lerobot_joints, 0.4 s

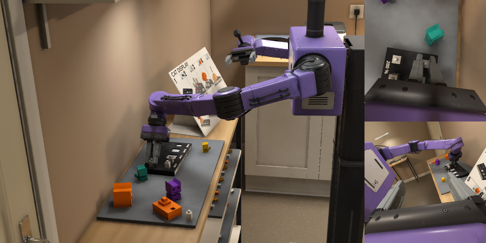R joints 133 127 45 136 126 78 -87, 326 -219 273, 15 99 -7, 97 -16 -19, 94. L joints 80 25 84 67 15 120 84, 618 266 53, 9 58 -81, 99 -16 0, 15. Torso joints 789. Base. Camera 260 1917 893, 13 -91 -38, -99 -13 -4
{"right_j1.pos": 132.7, "right_j2.pos": 126.7, "right_j3.pos": 45.3, "right_j4.pos": 135.7, "right_j5.pos": 125.7, "right_j6.pos": 78.2, "right_j7.pos": -86.9, "right_grip.pos": 100, "left_j1.pos": 79.8, "left_j2.pos": 25.4, "left_j3.pos": 83.7, "left_j4.pos": 66.8, "left_j5.pos": 15.3, "left_j6.pos": 120.1, "left_j7.pos": 83.9, "left_grip.pos": 16, "t1.pos": 788.6, "forward.pos": 0.0, "left.pos": 0.0, "turn_left.pos": 0.0}

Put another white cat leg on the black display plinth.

{"right_j1.pos": 132.8, "right_j2.pos": 126.6, "right_j3.pos": 45.3, "right_j4.pos": 135.6, "right_j5.pos": 125.7, "right_j6.pos": 78.1, "right_j7.pos": -86.9, "right_grip.pos": 100, "left_j1.pos": 79.5, "left_j2.pos": 25.2, "left_j3.pos": 83.7, "left_j4.pos": 66.5, "left_j5.pos": 15.2, "left_j6.pos": 119.7, "left_j7.pos": 84.2, "left_grip.pos": 32, "t1.pos": 788.6, "forward.pos": 0.0, "left.pos": 0.0, "turn_left.pos": 0.0}
